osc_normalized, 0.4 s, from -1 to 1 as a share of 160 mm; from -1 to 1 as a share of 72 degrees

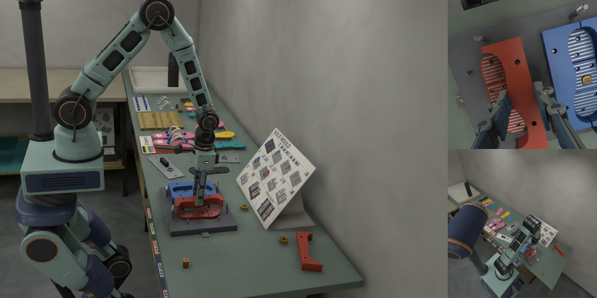R 402 -32 813, -5 1 -100, 0 100 1, 34. Base. Camera 96 -1235 1559, 28 87 -41, 96 -27 8

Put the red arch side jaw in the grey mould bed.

[0.000, -0.001, -0.049, 0.000, 0.000, 0.000, 0.67, 0.000, 0.000, 0.000]
